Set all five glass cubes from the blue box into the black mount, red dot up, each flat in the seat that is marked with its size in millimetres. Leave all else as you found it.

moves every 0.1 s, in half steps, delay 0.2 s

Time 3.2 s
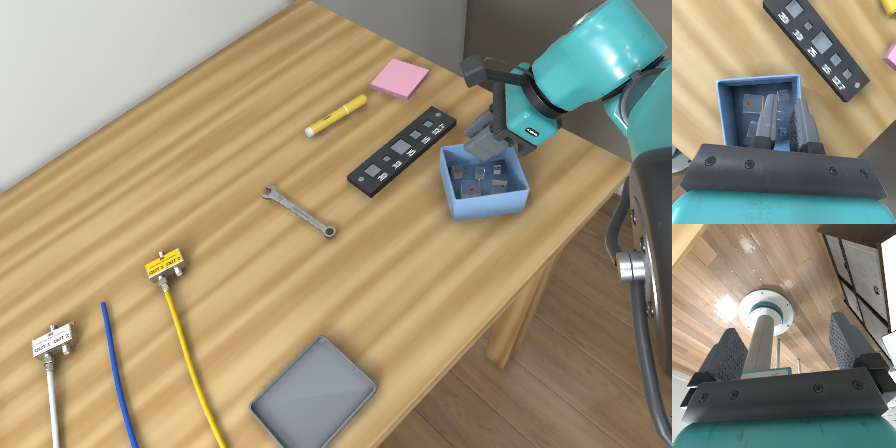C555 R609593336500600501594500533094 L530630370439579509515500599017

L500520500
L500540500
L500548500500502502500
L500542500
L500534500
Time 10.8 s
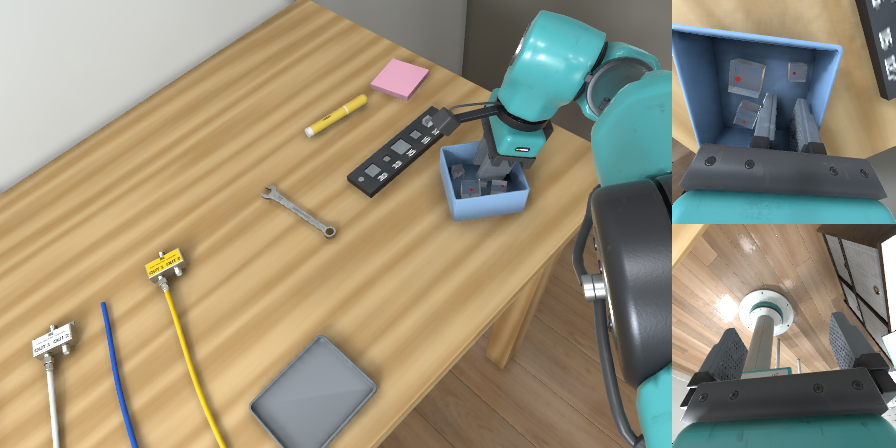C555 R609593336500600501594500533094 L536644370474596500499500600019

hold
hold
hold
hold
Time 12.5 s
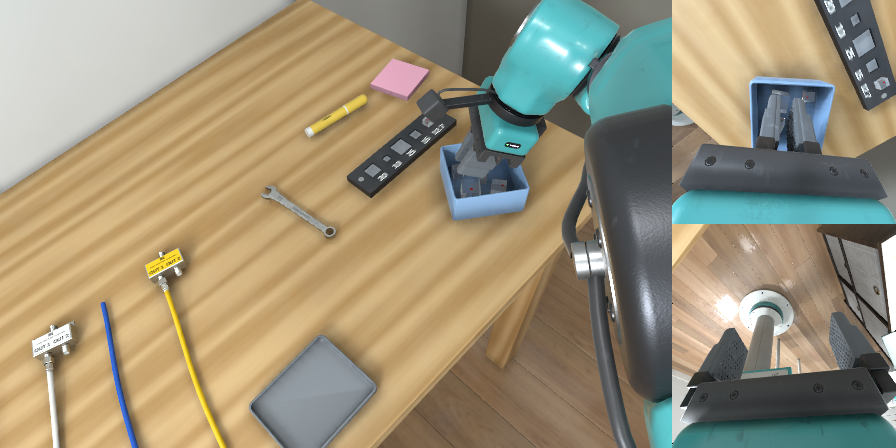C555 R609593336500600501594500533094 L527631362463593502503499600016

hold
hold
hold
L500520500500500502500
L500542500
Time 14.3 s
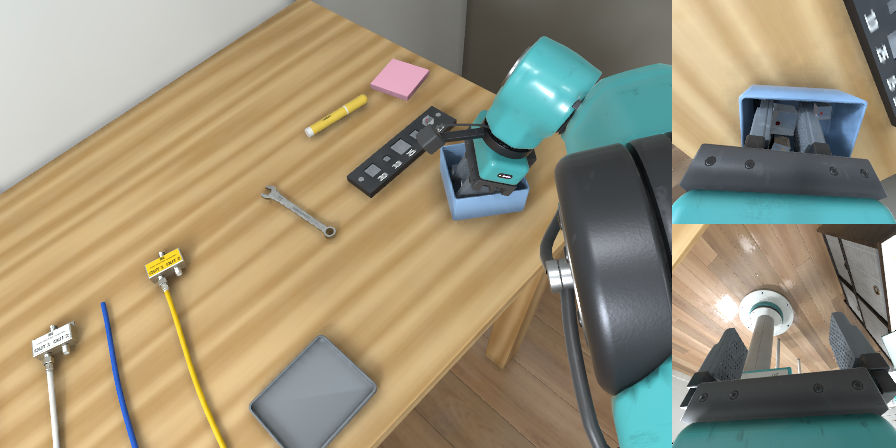C555 R609593336500600501594500533094 L527644361462593501502500600025

L500474500
L500446500
L500422502502502500500
L494414509502508500500
L476428531501526502500
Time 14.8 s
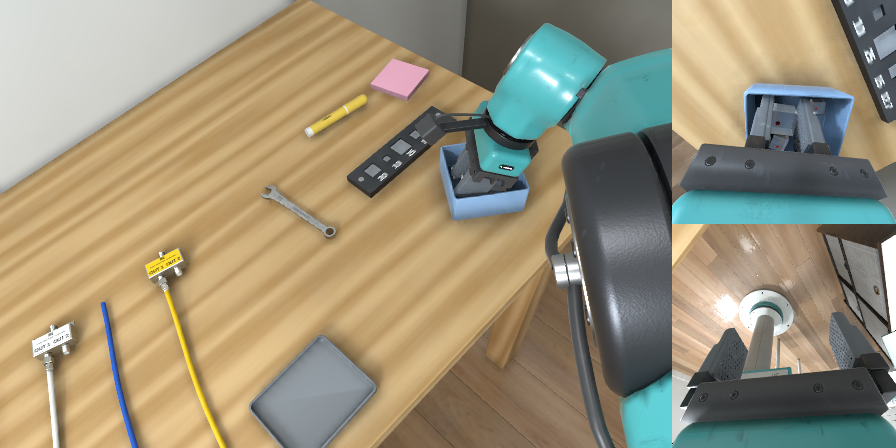C555 R609593336500600501594500533094 L526638361462593501503500600024

L455454555501542502500
L442486568503552503500
L439512573505556503500
L443534572505554503500
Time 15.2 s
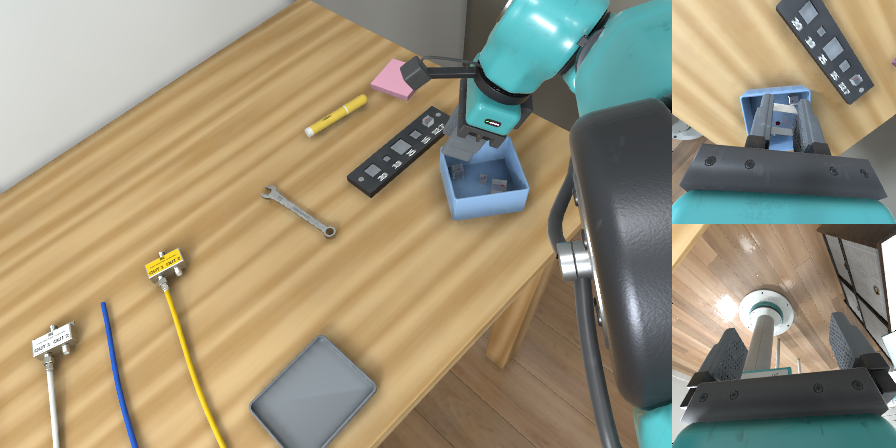C555 R609593336500600501594500533094 L521623368462592509521499598024

L446546567506550501500
L456556553506544500500
L468560539506536500500
L484548525504522501500
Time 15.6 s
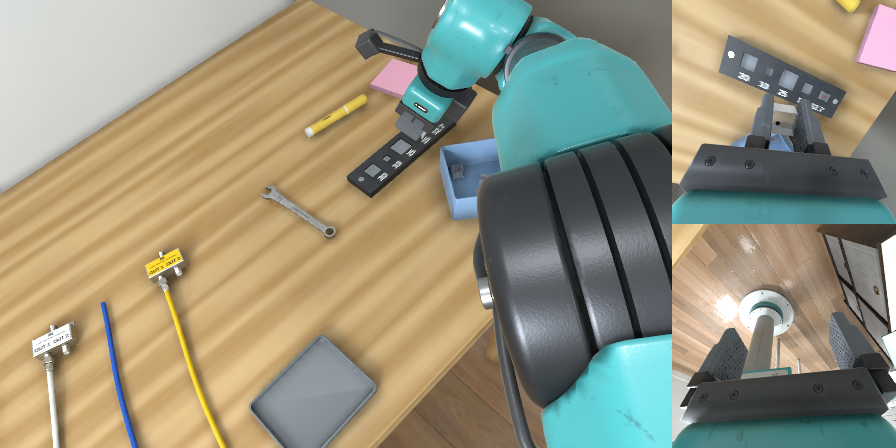C555 R609593336500600501594500533094 L509629383468591526558497582024

L493534511502512500500
L501518504
L500506500
hold
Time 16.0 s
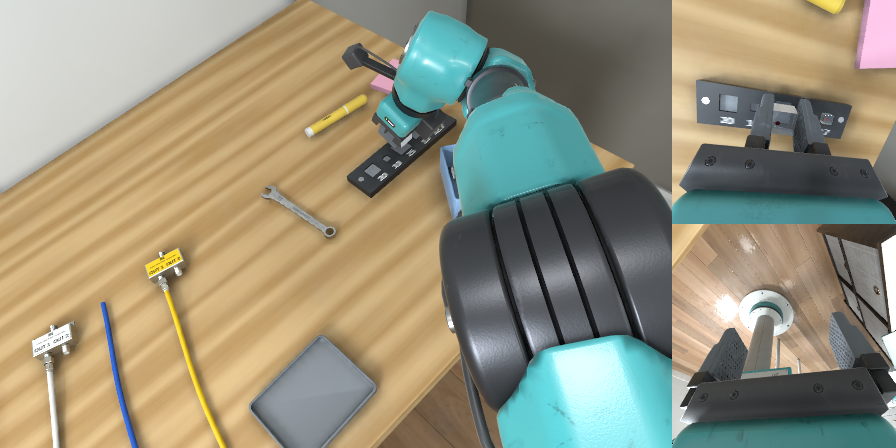C555 R609593336500600501594500533094 L504639389473590534572495569024

hold
L500508500
L500516502
L500514502
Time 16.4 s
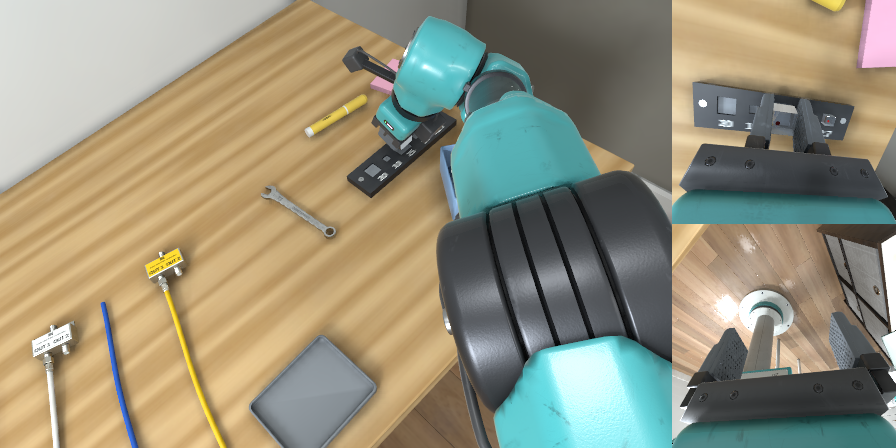C555 R609593336500600501594500533094 L504640389474590534572495569024

L500508500
L501504496
L500504492
L497506495493500502500
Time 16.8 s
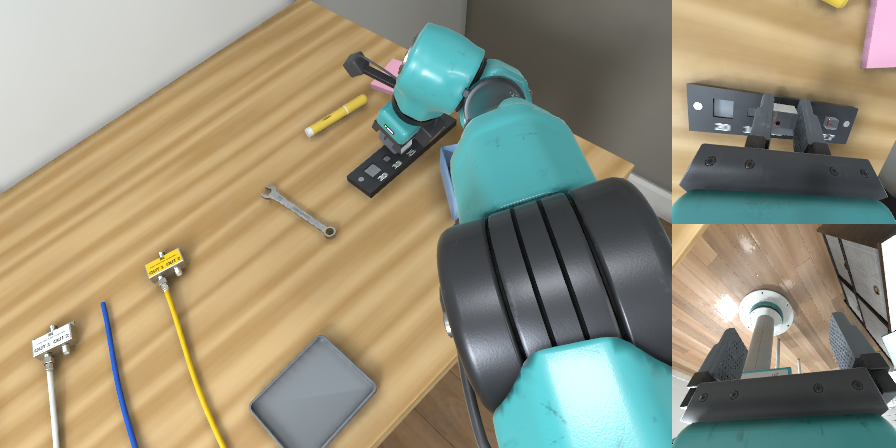C555 R609593336500600501594500533094 L504642389474590534572495569024

L498508500485502501500
L501506502488500499500
R500500500
hold
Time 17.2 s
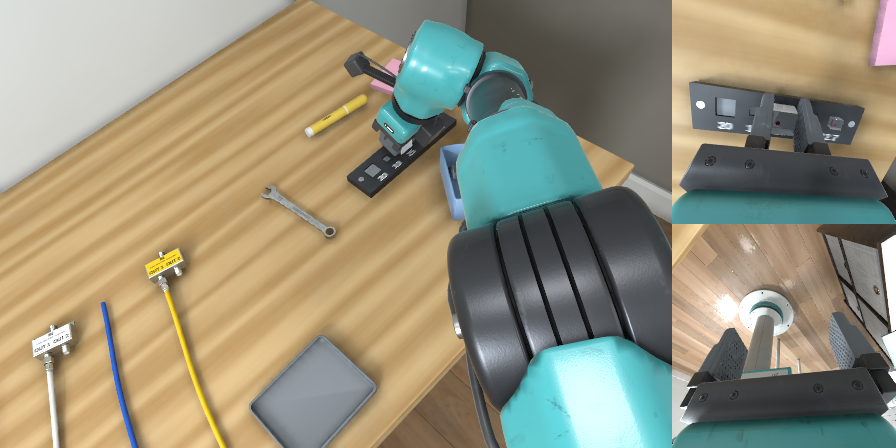C555 R609593336500600501594500533094 L504643388474592529573500568024

hold
L500504500500502500510
L500504500500502500504
hold
L501502502
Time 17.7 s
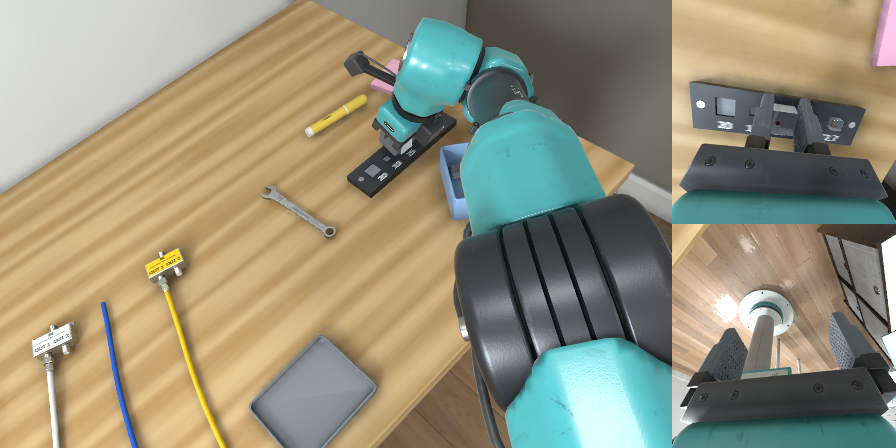C555 R609593336500600501594500533094 L504643388474592528573500568027

hold
hold
L500486500
L500460500500498502500
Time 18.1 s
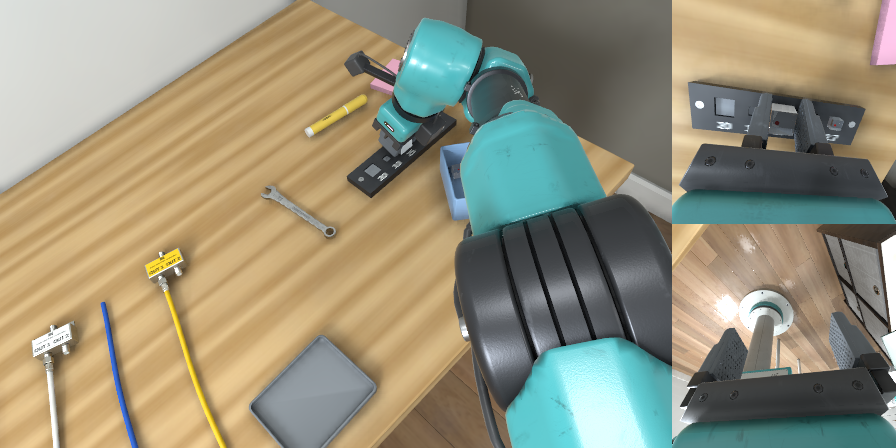C555 R609593336500600501594500533094 L504643389474592528573500568028

L508430494497492497500
L521416482490484489500
L540424463483474484497
L563452444481466477500
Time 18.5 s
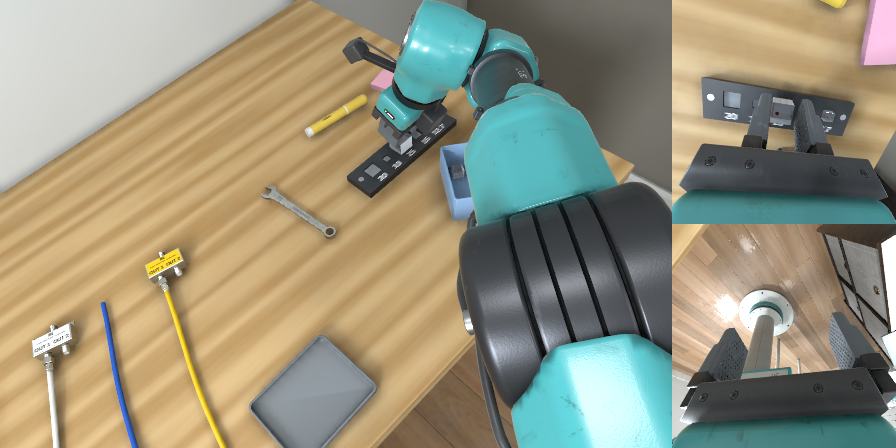C555 R609593336500600501594500533094 L505635388474593526571500570028

L579484431480462472500
L582508428481460470500
L578524433484462471500
L573532440488466472500
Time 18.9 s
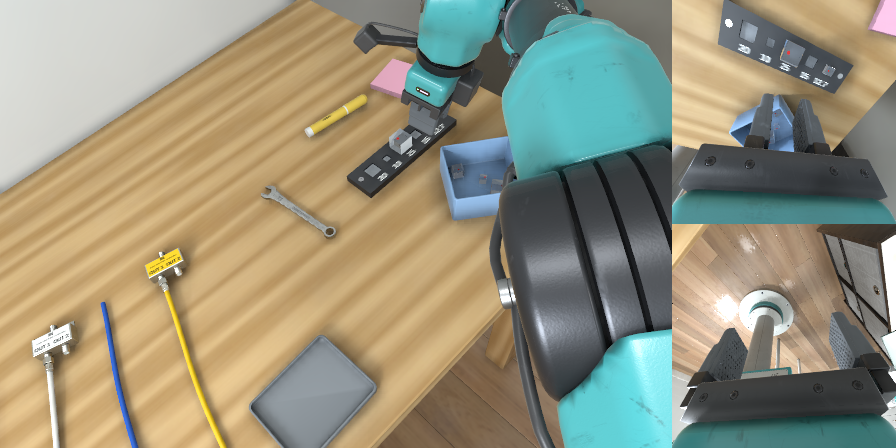C555 R609593336500600501594500533094 L517624377486599509553500585025

L559534453491472477500
L537530468494482484500
L518518484496490491500
L508508494
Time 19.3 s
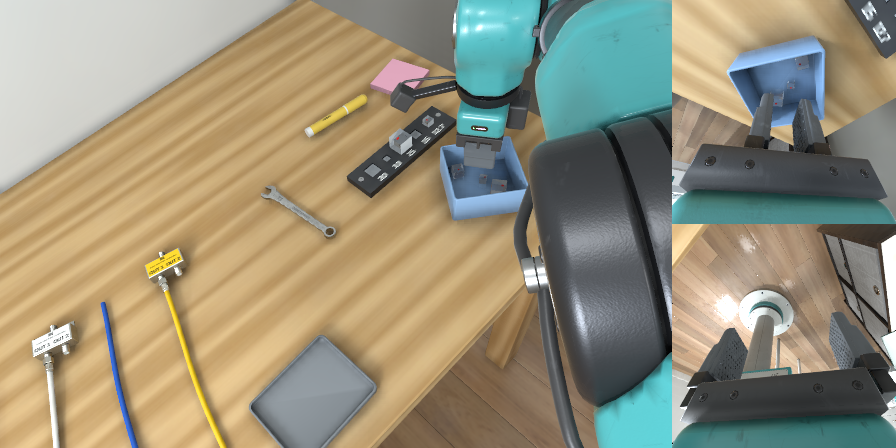C555 R609593336500600501594500533094 L533630364504600499529500596025

hold
hold
hold
L498518500
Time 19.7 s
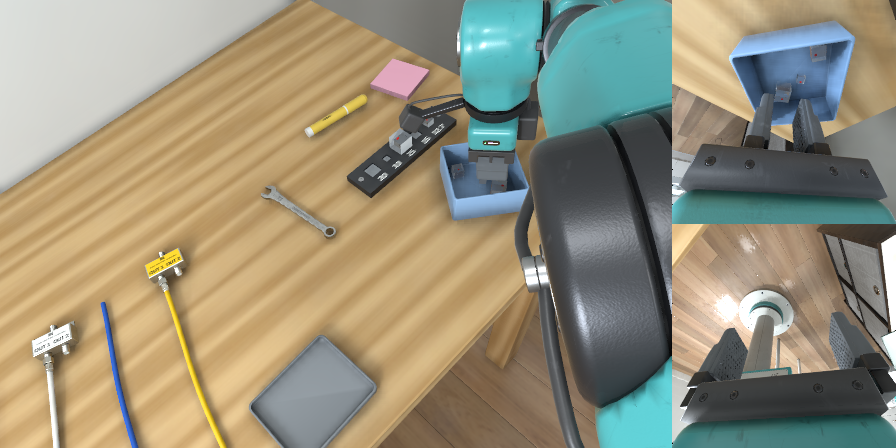C555 R609593336500600501594500533094 L535633362508600498525500597025

L500536500
L500542500
L500536500
L500528500
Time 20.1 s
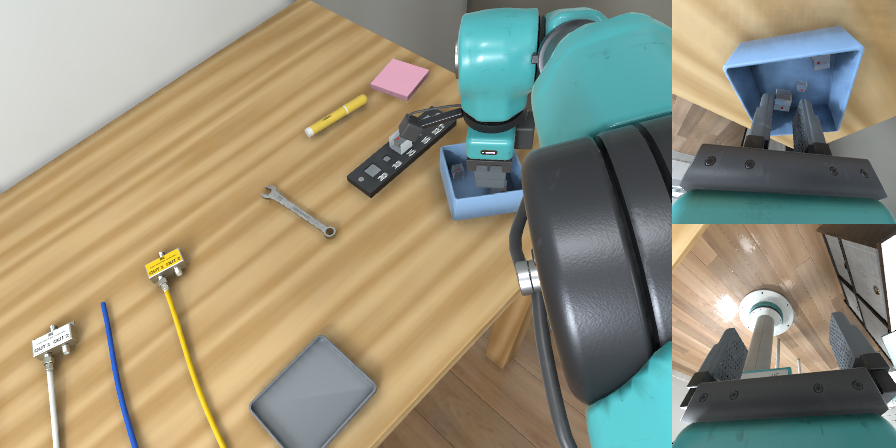C555 R609593336500600501594500533094 L535638362508600498525500597025

L500520500
L500512500
hold
hold
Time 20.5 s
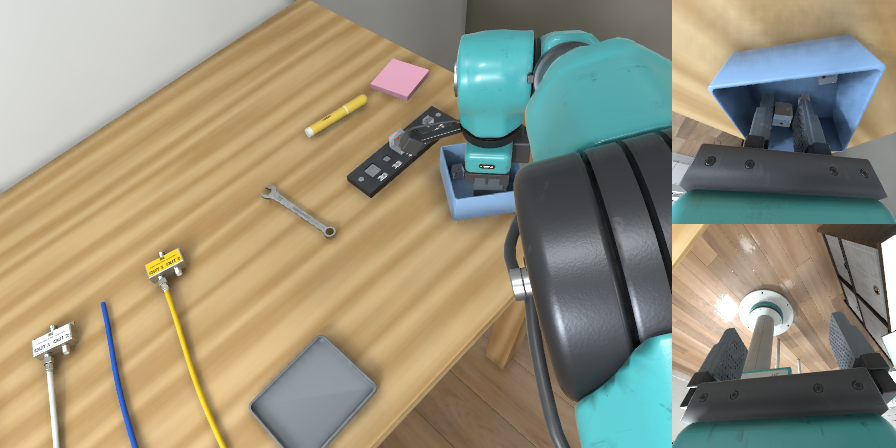C555 R609593336500600501594500533094 L535643362508600498525500597025

L500500500500500500485
hold
hold
hold
hold
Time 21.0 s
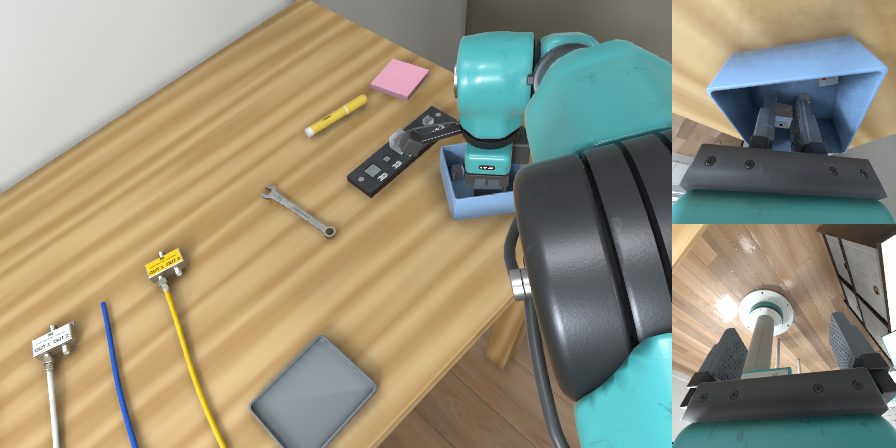C555 R609593336500600501594500533094 L535643362508600498525500597020

hold
L500474500
L496448501500496500500
L478436507500484498500
L455440514500468498500
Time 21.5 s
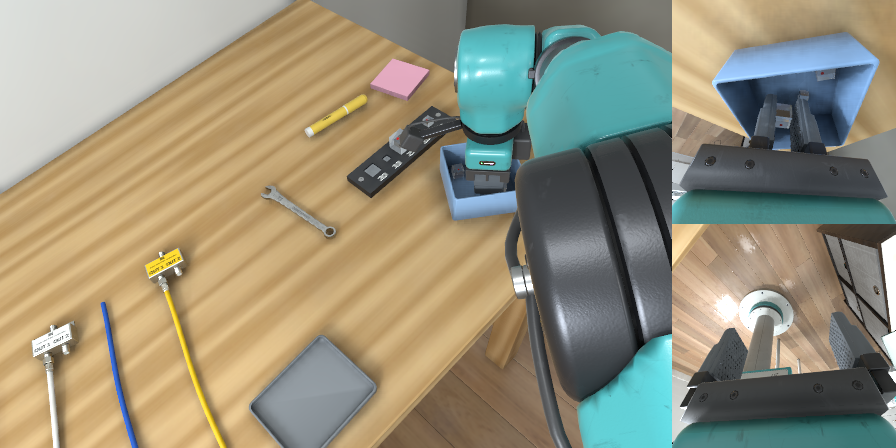C555 R609593336500600501594500533094 L535639362508600498525500597019

L431456520503454497500
L416478522503446497500
L405494524503442497500
L407504526505442497500
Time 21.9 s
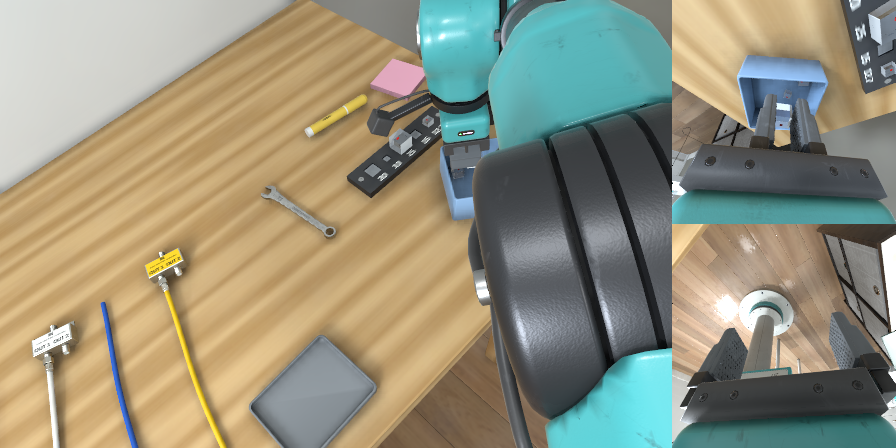C555 R609593336500600501594500533094 L523628366510599502497498600019

L407514526504442499500
L411522525504444499500
L422534522504450499500
L438542518504458501500
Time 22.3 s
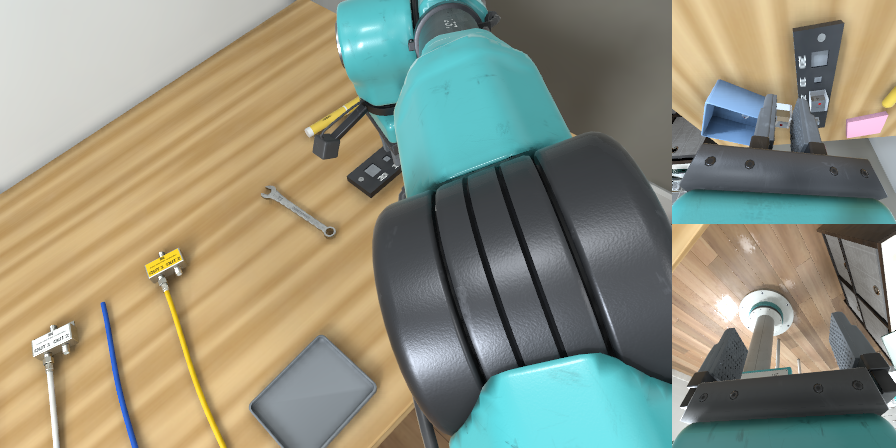C555 R609593336500600501594500533094 L503630371510599509454496589019

L465540510504474501500
L486530505502486500500
L496516501
L498506500
